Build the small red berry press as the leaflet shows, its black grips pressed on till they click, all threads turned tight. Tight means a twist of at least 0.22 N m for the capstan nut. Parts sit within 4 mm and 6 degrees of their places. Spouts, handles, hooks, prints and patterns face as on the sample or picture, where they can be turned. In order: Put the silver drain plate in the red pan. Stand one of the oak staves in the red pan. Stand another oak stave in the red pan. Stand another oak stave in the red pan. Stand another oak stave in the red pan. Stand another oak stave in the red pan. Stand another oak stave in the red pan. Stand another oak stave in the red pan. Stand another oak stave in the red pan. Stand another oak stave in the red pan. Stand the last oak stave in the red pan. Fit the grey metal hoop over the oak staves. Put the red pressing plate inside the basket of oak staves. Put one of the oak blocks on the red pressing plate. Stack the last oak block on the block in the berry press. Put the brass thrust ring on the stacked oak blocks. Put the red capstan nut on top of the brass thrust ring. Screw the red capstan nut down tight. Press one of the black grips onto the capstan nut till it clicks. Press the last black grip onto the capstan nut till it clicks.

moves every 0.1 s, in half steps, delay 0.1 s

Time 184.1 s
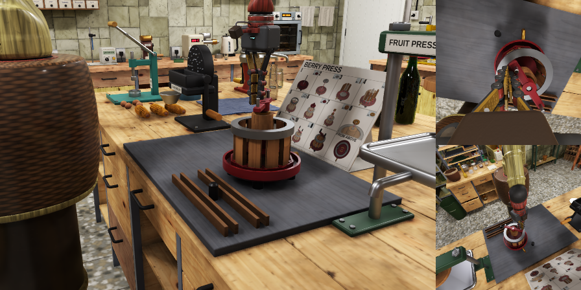C519 R529554500500600499565500424000e458408491

R555498437
R533498422500502498500
R501496415500504498500
R473494419
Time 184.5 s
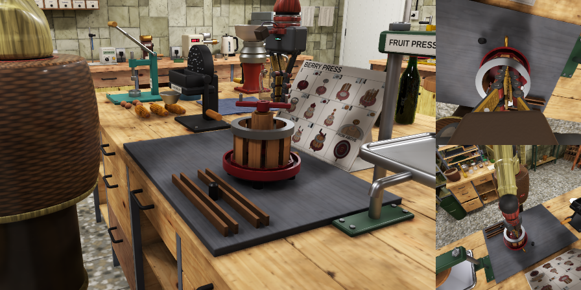C519 R542554487499600500564501423000e464413483

R445494434500502498500
R426496451
R412498481498502500500
R412498507
